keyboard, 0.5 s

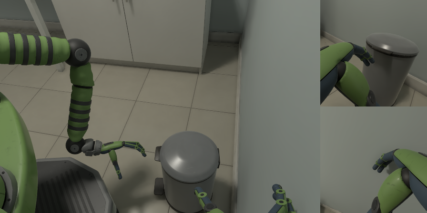R 109 441 192, 20 52 83, 98 -16 -13, 118, tips 15 -28 141, 23 110 144, 6 110 144. L -188 929 544, 59 69 -42, -73 25 -63, 118, tips 15 27 141, 23 -110 144, 6 -110 144. Camera 1246, -5 72 69, 100 7 0

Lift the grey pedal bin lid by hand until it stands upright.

L> d16 f10 s2
